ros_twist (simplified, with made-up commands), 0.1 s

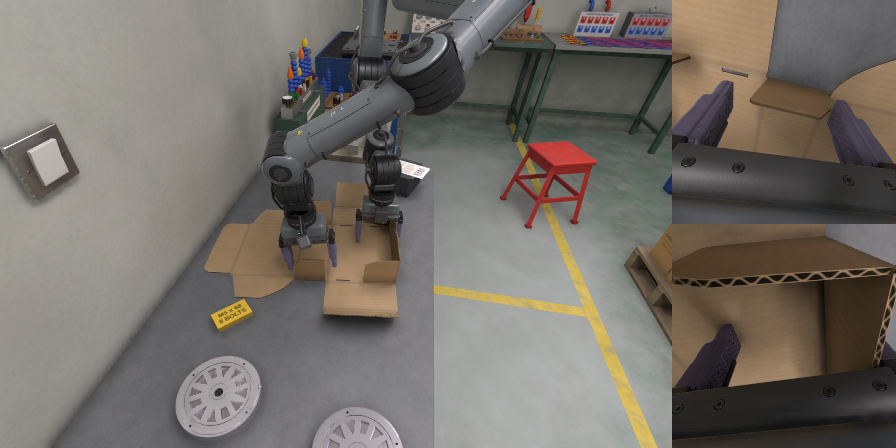R 255 112 14, 7 5 -100, -83 56 -3, 94. L 478 153 69, -12 8 -99, 82 -55 -14, 94. Base. Camera 750 712 671, -41 -67 -62, -86 52 0

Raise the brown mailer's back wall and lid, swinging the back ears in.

right_twist: {linear: {x: 0.000, y: 0.000, z: 0.000}, angular: {x: 0.00, y: 0.00, z: 0.00}}
right_gripper: {position: 0.094}
left_twist: {linear: {x: -0.031, y: 0.020, z: 0.008}, angular: {x: -0.02, y: 0.08, z: -0.01}}
left_gripper: {position: 0.094}
cmd_vel: {linear: {x: 0.000, y: 0.000}, angular: {z: 0.00}}
